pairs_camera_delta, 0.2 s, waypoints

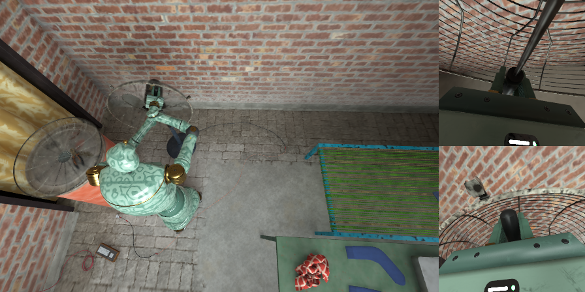R -451 -408 1372, -2 -95 33, 92 11 37, 26. L -465 -392 1404, 22 -95 -23, -91 -12 -39, 26. Base. Camera 2359, -4 -40 -91

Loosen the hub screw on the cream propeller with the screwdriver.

R: position x=-5 y=+2 z=+4 rotation rx=+0.8 ry=-0.2 rz=-3.5 grip=-26 | L: position x=-1 y=+0 z=+1 rotation rx=+1.0 ry=-1.2 rz=-2.6 grip=-26 | base forward=+0 left=+0 turn_left=+0.0
